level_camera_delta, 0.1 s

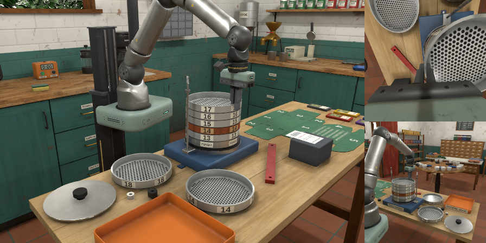R 182 296 990, 0 100 0, -68 0 73, 5. Base. Camera 512, 0 34 94, 100 0 0

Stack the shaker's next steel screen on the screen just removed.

R500490500500500500495 B500500500
